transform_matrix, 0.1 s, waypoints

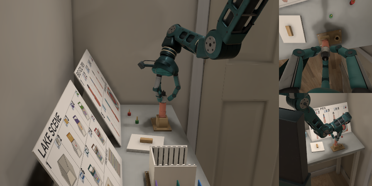R 463 -139 130, 0 0 -100, -2 -100 0, 30, tips 0 -24 152, 20 12 153, -20 11 152. Base. Camera -128 834 511, 56 -77 -31, -80 -60 3
matrix: 1.000 -0.016 0.000 0.463 -0.016 -1.000 0.002 -0.139 0.000 -0.002 -1.000 0.130; gripper: 0.030; thumb: 0.000 -0.024 0.152; index: 0.020 0.012 0.153; middle: -0.020 0.011 0.152
base: 0.000 0.000 0.000

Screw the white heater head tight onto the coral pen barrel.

matrix: 1.000 -0.022 -0.003 0.463 -0.022 -1.000 0.002 -0.140 -0.003 -0.002 -1.000 0.130; gripper: 0.024; thumb: 0.000 -0.019 0.152; index: 0.015 0.009 0.153; middle: -0.016 0.009 0.152
base: 0.001 0.000 0.000
